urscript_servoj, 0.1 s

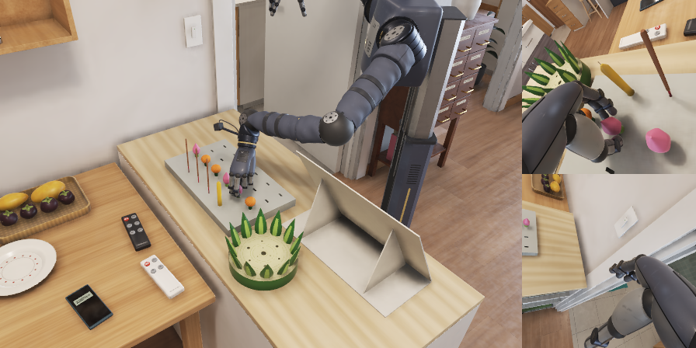R joints 145 56 -112 136 92 -78 78, 402 -181 455, 0 0 -100, 100 0 0, 96, tips 15 -12 123, 21 106 124, 4 106 125, -13 107 122, -28 104 102. L joints 51 47 -74 86 33 -95 122, 539 381 65, 1 0 -100, -16 -99 0, 31, tips 15 -24 124, 24 -69 125, 7 -70 125, -9 -40 66, -21 -39 59. Torso joints 822. Base. Camera 412 1485 959, 4 -80 -60, -100 -6 2
servoj([2.5260, 0.9757, -1.9563, 2.3690, 1.6014, -1.3602, 1.3570]) # right
rq_move(0) # right
set_thumb([0.015, -0.012, 0.123]) # right
set_index([0.021, 0.106, 0.124]) # right
set_middle([0.004, 0.106, 0.125]) # right
set_ring([-0.013, 0.107, 0.122]) # right
set_little([-0.028, 0.104, 0.102]) # right
servoj([0.8937, 0.8124, -1.2861, 1.4945, 0.5711, -1.6512, 2.1309]) # left
rq_move(172) # left
set_thumb([0.015, -0.024, 0.124]) # left
set_index([0.024, -0.069, 0.125]) # left
set_middle([0.007, -0.070, 0.125]) # left
set_ring([-0.009, -0.040, 0.066]) # left
set_little([-0.021, -0.039, 0.059]) # left
set_torso([0.822])
set_base([0.000, 0.000, 0.0000])

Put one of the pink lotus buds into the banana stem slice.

rq_move(193) # left
set_thumb([0.015, -0.028, 0.124]) # left
set_index([0.024, -0.064, 0.125]) # left
set_middle([0.007, -0.065, 0.125]) # left
set_ring([-0.010, -0.040, 0.065]) # left
set_base([0.000, 0.000, -0.0003])
